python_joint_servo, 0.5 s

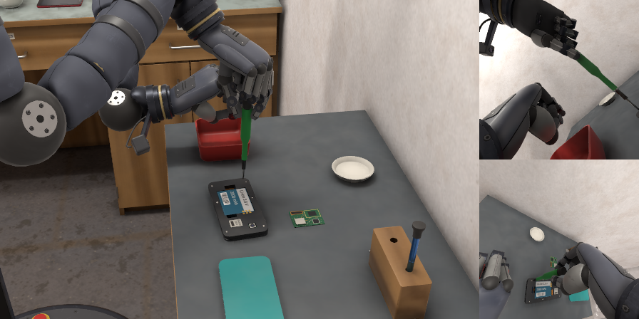R joints 26 12 -59 107 -10 -102 63, 460 -39 1023, 0 -12 -99, 98 -19 2, 2, tips 15 35 124, 17 59 125, 6 45 63, -10 43 56, -22 42 50. L joints 19 18 -87 81 -76 -91 107, 460 76 963, 84 25 -49, -51 3 -86, 0, tips 21 -44 80, 18 -48 125, 6 -43 74, -10 -40 67, -22 -39 60. Torso joints 921. Base. Camera 509 -868 1489, -6 83 -56, 100 7 -1
right.servo_j([0.452, 0.214, -1.027, 1.876, -0.168, -1.773, 1.102])
right.gripper.move(0.002)
right.move_thumb(0.015, 0.035, 0.124)
right.move_index(0.017, 0.059, 0.125)
right.move_middle(0.006, 0.045, 0.063)
right.move_ring(-0.010, 0.043, 0.056)
right.move_little(-0.022, 0.042, 0.050)
left.servo_j([0.326, 0.321, -1.515, 1.407, -1.322, -1.587, 1.860])
left.gripper.move(0.000)
left.move_thumb(0.021, -0.044, 0.080)
left.move_index(0.018, -0.048, 0.125)
left.move_middle(0.006, -0.043, 0.074)
left.move_ring(-0.010, -0.040, 0.067)
left.move_little(-0.022, -0.039, 0.060)
torso.move(0.921)
base.move(0.000, 0.000, 0.000)

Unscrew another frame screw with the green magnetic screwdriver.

right.servo_j([0.444, 0.131, -1.003, 1.803, -0.253, -1.885, 1.209])
right.gripper.move(0.000)
right.move_thumb(0.018, 0.053, 0.117)
right.move_index(0.019, 0.042, 0.119)
right.move_ring(-0.011, 0.042, 0.056)
left.servo_j([0.326, 0.322, -1.515, 1.406, -1.322, -1.586, 1.861])
left.move_index(0.017, -0.048, 0.124)
left.move_middle(0.006, -0.043, 0.075)
